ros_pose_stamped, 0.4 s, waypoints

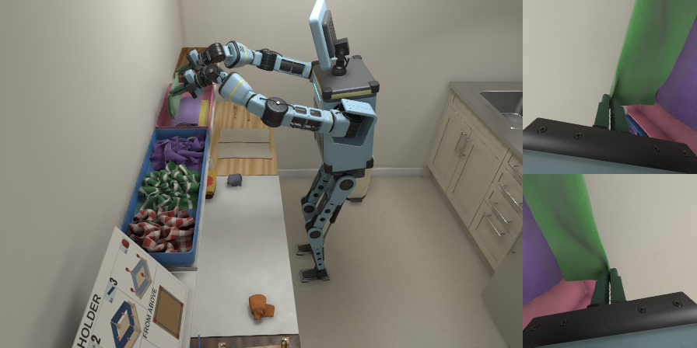R 764 -123 579, 90 0 -44, 44 -2 90, 5. L 764 107 580, 91 -1 -42, -42 1 -91, 5. Base. Camera 467 1660 1348, -5 -78 -62, -100 5 2
right_pose: {position: {x: 0.7643, y: -0.1235, z: 0.5789}, orientation: {x: 0.608, y: 0.593, z: 0.377, w: 0.370}}
right_gripper: {position: 0.0048}
left_pose: {position: {x: 0.7643, y: 0.1072, z: 0.5803}, orientation: {x: -0.592, y: 0.602, z: -0.382, w: 0.376}}
left_gripper: {position: 0.0048}
base: {forward: 0.0000, left: 0.0000, turn_left: 0.000}

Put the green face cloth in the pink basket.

right_pose: {position: {x: 0.7794, y: -0.1239, z: 0.5594}, orientation: {x: 0.602, y: 0.586, z: 0.388, w: 0.379}}
right_gripper: {position: 0.0059}
left_pose: {position: {x: 0.7795, y: 0.1067, z: 0.5622}, orientation: {x: -0.584, y: 0.595, z: -0.393, w: 0.388}}
left_gripper: {position: 0.0059}
base: {forward: -0.0002, left: 0.0000, turn_left: 0.001}
